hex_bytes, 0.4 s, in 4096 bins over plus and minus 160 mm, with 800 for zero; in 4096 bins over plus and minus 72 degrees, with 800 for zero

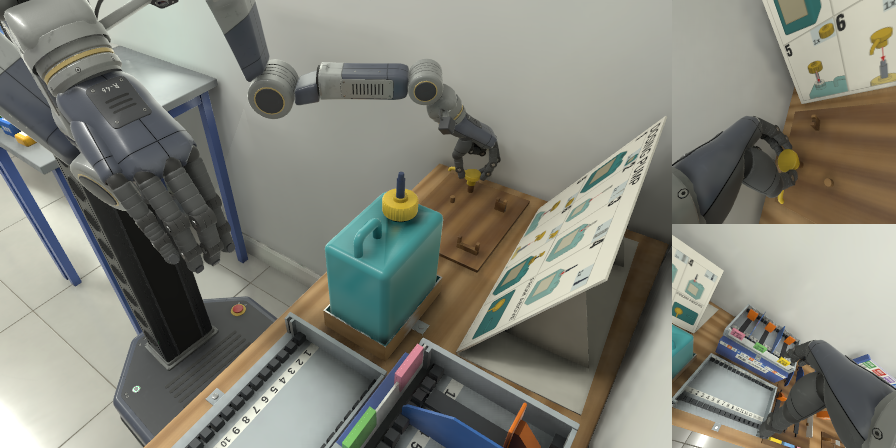R -162 296 358, 0 100 0, 74 0 -67, 96, tips 15 -12 123, 21 106 124, 4 106 125, -13 107 122, -28 104 102. L 262 636 878, 0 100 0, -100 0 0, 27, tips 15 -24 124, 24 -66 125, 7 -66 125, -10 -40 60, -21 -40 54. Base. Camera 694, -3 66 75, 100 5 0

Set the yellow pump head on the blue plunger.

80080080080080080000080080080080080080080080080080080080080080080082081450F800800800E068047E47ED7FC80D7FA7FE80D7FC8027F57EC7F77F67E1800800800
